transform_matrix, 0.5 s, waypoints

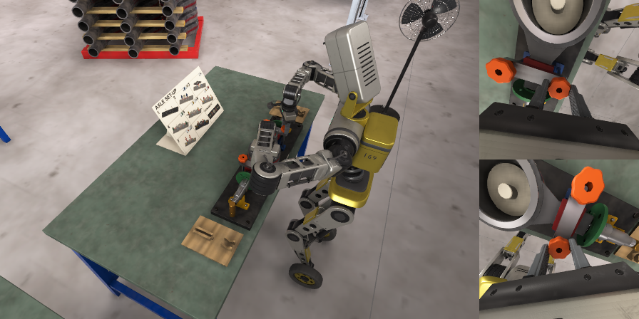R 319 -84 986, 0 0 -100, 57 -82 0, 39. L 319 186 987, -1 -1 -100, -99 -11 1, 39. Base. Camera 56 985 1933, 29 -61 -74, -90 -44 1
right matrix: 0.824 0.567 -0.001 0.319 0.567 -0.824 0.001 -0.084 0.000 -0.001 -1.000 0.986; gripper: 0.039
left matrix: 0.107 -0.994 -0.008 0.319 -0.994 -0.107 -0.005 0.186 0.004 0.008 -1.000 0.987; gripper: 0.039
base: 0.000 0.000 0.000

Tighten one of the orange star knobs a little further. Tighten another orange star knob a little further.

right matrix: 0.886 0.463 0.000 0.319 0.463 -0.886 0.001 -0.084 0.000 -0.001 -1.000 0.986; gripper: 0.056
left matrix: -0.012 -1.000 -0.008 0.319 -1.000 0.012 -0.007 0.186 0.007 0.008 -1.000 0.987; gripper: 0.056
